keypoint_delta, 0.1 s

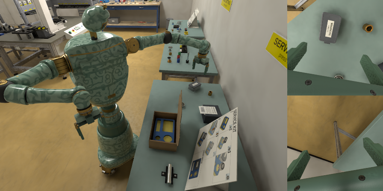R -278 628 508, 12 98 -18, 83 0 56, 110. L 439 650 1136, 0 100 -1, 56 -1 -83, 110. Base. Camera 853, -2 62 78, 100 4 0

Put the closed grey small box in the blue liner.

R500503500 L500503500 B500500500
